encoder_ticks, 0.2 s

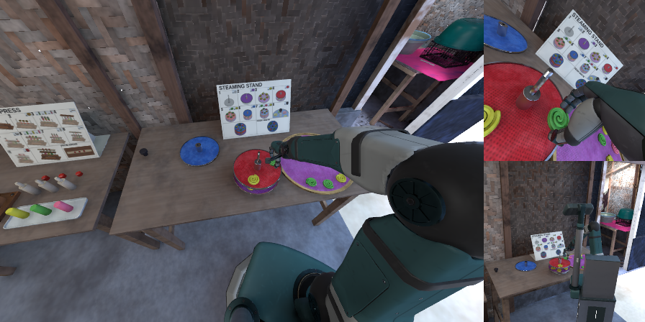R joints -30 10 127 6 0, 471 252 133, 1 0 -100, 87 50 1, 48, tips 15 15 124, 21 79 125, 4 77 125. Torso joints 565. Base. Head 24 53. Camera 8 204 708, 55 25 -80, 41 -91 0
1710,2167,3489,2111,2043,48,15,15,124,21,79,125,4,77,125,565,0,0,2048,2323,2649

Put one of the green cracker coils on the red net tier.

1675,2117,3567,2089,2044,33,15,25,123,20,71,125,4,73,125,565,0,0,2048,2323,2648
